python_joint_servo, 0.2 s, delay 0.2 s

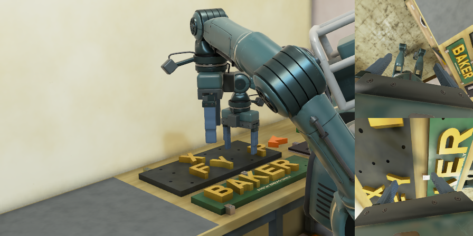R joints 34 108 -31 105 107 -90 127, 316 -518 68, 0 1 -100, -84 54 0, 87. L joints 148 14 -106 83 -35 98 -115, 352 22 295, 0 0 -100, 0 -100 0, 110. Torso joints 248. Base. Camera 261 1058 604, 15 -95 -26, -99 -14 -5
right.servo_j([0.591, 1.891, -0.535, 1.825, 1.859, -1.577, 2.225])
right.gripper.move(0.087)
left.servo_j([2.588, 0.239, -1.859, 1.445, -0.604, 1.718, -2.012])
left.gripper.move(0.110)
torso.move(0.248)
base.move(0.000, 0.000, 0.000)

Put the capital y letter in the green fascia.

right.servo_j([0.522, 1.505, -0.201, 1.669, 1.556, -1.884, 2.390])
left.servo_j([2.587, 0.239, -1.859, 1.446, -0.604, 1.717, -2.012])
